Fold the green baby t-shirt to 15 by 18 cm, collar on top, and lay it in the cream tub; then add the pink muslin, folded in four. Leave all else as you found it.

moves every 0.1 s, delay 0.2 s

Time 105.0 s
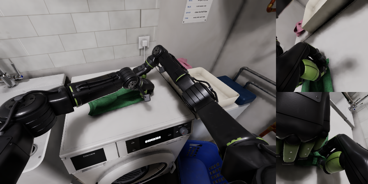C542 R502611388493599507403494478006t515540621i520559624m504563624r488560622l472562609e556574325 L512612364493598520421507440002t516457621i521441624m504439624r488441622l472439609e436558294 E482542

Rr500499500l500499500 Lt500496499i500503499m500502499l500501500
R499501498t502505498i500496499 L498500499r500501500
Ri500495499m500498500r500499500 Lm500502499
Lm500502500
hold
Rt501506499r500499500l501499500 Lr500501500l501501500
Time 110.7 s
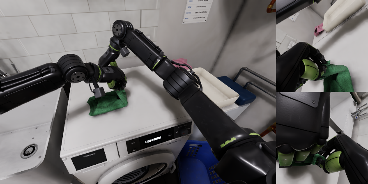C542 R470584374513597520404517478003t515541622i521558625m504559624r488555622l472557609e537560326 L480586351506595530422524442000t516456621i521442624m504442624r488444622l473442609e398551276 E482542

R484506491502500497500 L485505493503500497500
R485506492502500497500 L486506493502500496500i499504499
R486508493502500498500 L487509493502500496500
R486511492502500498500 L487511493503500497500
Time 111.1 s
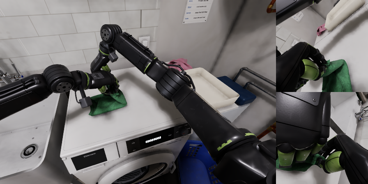C542 R462587371518596523405523478003t515541622i521558625m504559624r488555622l472557609e530559325 L473589348511593535424531443000t516456621i521442624m504442624r488444622l473442609e391556269 E482542

R487515492501500498500 L487514493502500497500
R487516493501499498500 L488515494502500497500
R489517494502500498500e489501497 L489516494502500497500
R490516494501500498500e492498497 L491516494502500498500
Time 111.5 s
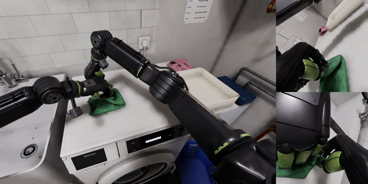C542 R455592368521594525406527479003t515541622i521558625m504559624r488555622l472557609e525561323 L467594345516591538426537444000t516456621i521442624m504443624r488444622l473442609e385561262 E482542

R493513495501500499500e494498499 L493514496502500498500
R495510496501500499500e495500498 L495510497e496504493
R498504498 L498504498e498500497
L501500499501500500500
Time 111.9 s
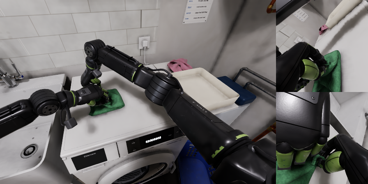C542 R451599366524593527407530479003t515541622i521558625m504559624r488555622l472557609e522561322 L463601343520589541427542445000t516456621i521442624m504443624r488444622l473442609e383566257 E482542

hold
hold
hold
hold
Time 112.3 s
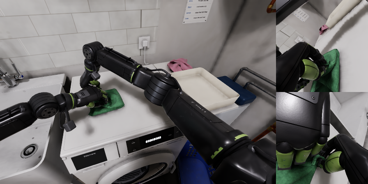C542 R450601366525593527407531479003t515541622i521558625m504559624r488555622l472557609e521561321 L462602343521589542428542446000t516456621i521442624m504443624r488444622l473442609e382566256 E482542

R502499499 L502499500
R503499499 L503499500
hold
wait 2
R501499499500500501500 L501499499499500501500
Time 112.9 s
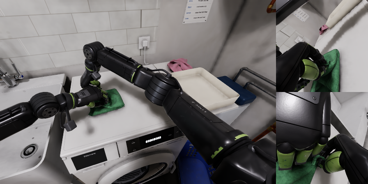C542 R450601366525593527407531479003t515541622i521558625m504559624r488555622l472557609e522561322 L462602343521589542428542446000t516456621i521442624m504443624r488444622l473442609e382566256 E482542

R502499499499500502500 L502499500498500503500m500501500
R502499499499500504500t501504499i499496499m500499500r500501500l500501500 L502499500497500504500t500499500i500503499r500499500l500499500
R502499500499500504500t500496501i500501500m500503500r500506500l500506500 L502499500497500504500t500507502i500498500m500497501r500495500l500495500
R502499500499500504500t500491502i500505501m500504501r500508500l500508500 L502499499497500504500t499513503i500496501m500494501r500492500l500493500
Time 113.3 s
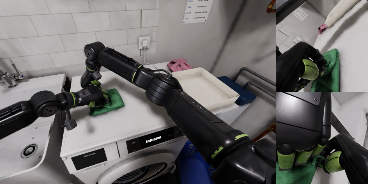C542 R450601366523594526407529479003t515541622i521558625m504559624r488555622l472557609e522561322 L462602343518590540426539445000t516456621i521442624m504443624r488444622l473442609e383565257 E482542

R502500499499500505500t500488502i500508501m500506501r500509500l500508500 L502499499496500505500t499515502i500493501m500492501r500491500l500492500
R502500498499500505500t500490501i500507500r500506500l500506500 L502499499496500505500i500494501l500493500
R502499499499500504500m500504500r500505500l500505500 L502499500497500505500t500507500i500495500m500495500r500495500l500494500
R501499499499500504500t500495500i500504500m500504500r500504500l500505500 L501499500497500505500t500504500i500496500m500496500r500496500l500496500
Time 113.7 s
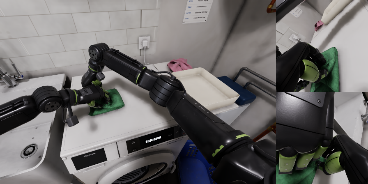C542 R450601366516595525405522478018t515531624i521564626m504564625r488564622l472566609e526564323 L462602343512593535424531443018t515469624i521437625m504436625r488435622l473434609e384563260 E482542

R500500499499500504500t500495500i500505500m500505500r500505500l500505500 L501500499497500504500t500505500i500495500m500495500r500495500l500495500
R501500499499500504500t500495500m500505500r500505500l500505500 L501499499497500503500t500505500i500495500m500496500r500496500l500496500
R501499499500500503500i500503500l500503500 L501499499498500503500
R500499498500500502500 L500500499499500503500
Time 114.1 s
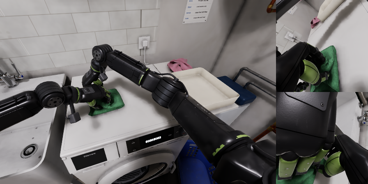C542 R450602365511597524404516478030t515524624i521570625m504569625r488570622l472572609e528566323 L462603343506595530422523442030t515476624i521431625m504430625r488430622l473428609e385561262 E482542

R497500497500500502500 L499500498499500502500
R494500496499500502500 L496500497498500502500
R492500494 L494500496
R490500494500500501500 L492500496499500501500
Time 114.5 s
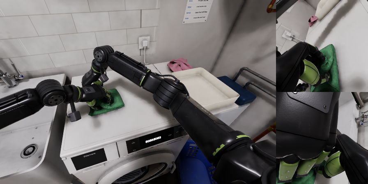C542 R448602365507597523403512478035t515522624i521572625m504572625r488572622l472574609e529568323 L461603342503596528421519441035t514478624i521428625m504429625r488428622l473426609e386559263 E482542

R489500494500500502500 L491500495499500502500
R488499493 L491500494
R489499493500500501500 L491500494499500501500
R490499494500500501500e492496498 L489500494499500501500e496496492
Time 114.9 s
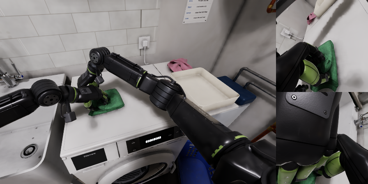C542 R443602363505597522403510478035t515522624i521572625m504572625r488572622l472574609e526568322 L457603341500597526421516441035t514478624i521428625m504429625r488428622l473426609e385559261 E482542

R491500495500500501500e494495498 L489499495
R494499496e496494499 L491499495500500501500
R497498497e498495499 L492499494
R500495498e499493501 L492497494
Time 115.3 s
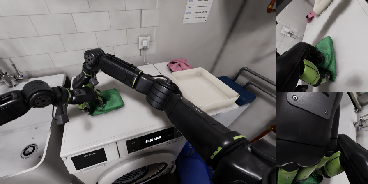C542 R438603360504597522403509478035t515522624i521572625m504572625r488572622l472574609e523566321 L452604339499597525421515441035t515478624i521428625m504429625r488428622l473426609e382558258 E482542

R501491498e500492501 L493493494
R502485499e502489501 L494488494
R502482499e500487501 L495485493
R502482499 L495483492
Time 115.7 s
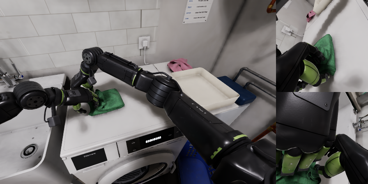C542 R438600360504597522403509478035t515522624i521572625m504572625r488572622l472574609e523564322 L448602336499597525421514441035t515478624i521428625m504429625r488428622l473426609e380557254 E482542

R503484499 L494484491
R506487499499500501500 L492486490499499500500
R510489501 L490486488499498500500
R517491504499500501500 L489486485500498500500
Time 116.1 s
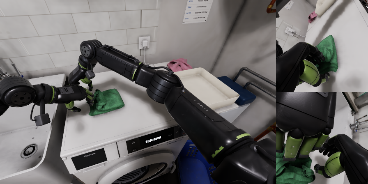C542 R438593360504597522403509478035t515522624i521572625m504572625r488572622l472574609e523559323 L445596333499597525421515441035t515478624i521428625m504429625r488428622l473426609e378554250 E482542

R523491506498500502500 L488487483499497500500
R527492507497500503500 L487487482499496500500
R529492508497500503500 L487487482499495499500
R529494509497500502500 L488489483499495499500
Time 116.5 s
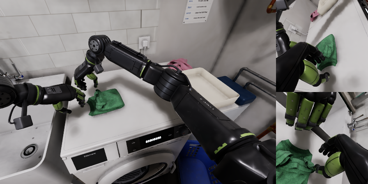C542 R446589362501598520403506478035t515522624i521572625m504572625r488572622l472574609e530559325 L439590326498597524424514437035t515478624i521428625m504429625r488428622l473426609e375552243 E482542

R527495508497500502500 L489490484499496500500
R523496506497500502500 L491492487499496500500
R518497505 L494494490499497499500
R510498503499500500500 L497496495
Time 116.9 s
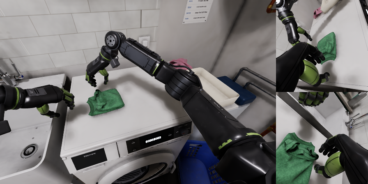C542 R457587366498599516403501478035t515522624i521572625m504572625r488572622l472574609e540561327 L433586319498597523428514432035t515478624i521428625m504429625r488428622l473426609e372551234 E482542

R504499500499500500500
R501499499
hold
Rt500502500i500499500m500499500r500498500l500499500 L502499499
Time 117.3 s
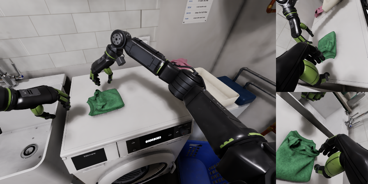C542 R461587367497599514403500478035t515522624i521572625m504572625r488572622l472574609e543562328 L431585317498598522430514430035t515478624i521428625m504429625r488428622l473426609e371551230 E482542

R504500498499499502500t501506499i500497499m500498499
R506502496497497504500t500501500i500499500m500499500r500497500l500498500
R507505495495496506500t500504500i500498500m500499500
R508506494494495507500t500500501i500498501m500497501r500498500l500497500
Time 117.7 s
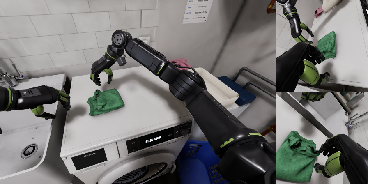C542 R462587366495599512403498476030t515525624i521570625m504570625r488571622l472573609e543562328 L432585317498598522430514430035t515478624i521428625m504429625r488428622l473426609e371551231 E482542

R509507493493495507500t500502500i500499500m500499500
R509507493494495507500t500501500i500497500m500497500r500498500l500497500
R508509494494494507500t500504499i500497499m500499499
R508510494494495507500t500502500i500497500m500497500r500497500l500498500
